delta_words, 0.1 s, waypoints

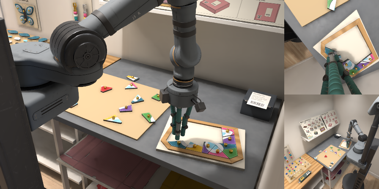R 136 605 767, 1 100 1, 26 -1 97, 19. Base. Camera 666, 1 50 86, 100 -1 0

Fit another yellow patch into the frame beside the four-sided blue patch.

R left 22 up 15 away 65 tipaway 1 ccw 4 open 5 B500500500
